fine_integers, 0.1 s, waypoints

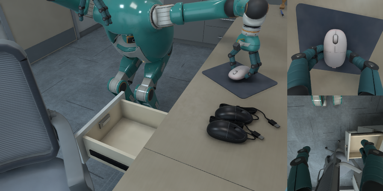R 434 67 437, 0 0 -100, 0 100 0, 126, tips 0 -75 146, 12 74 147, -12 74 147. L 311 667 262, 6 -2 -100, -44 -90 -1, 53, tips 0 35 145, 12 -35 147, -12 -35 147. Camera 1180 753 740, -69 -43 -58, -49 87 -6
43404,6731,43731,19,31395,42,12610,0,-7490,14558,1151,7363,14674,-1151,7363,14674,31103,66653,26187,30526,-7015,1065,5294,0,3501,14518,1151,-3497,14678,-1151,-3510,14660

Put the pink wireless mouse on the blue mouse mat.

43420,6736,43679,18,31412,11,12610,0,-7487,14560,1152,7360,14675,-1151,7360,14675,31009,66872,24988,30602,-7110,1159,3861,0,2429,14290,1152,-2533,14550,-1151,-2644,14553
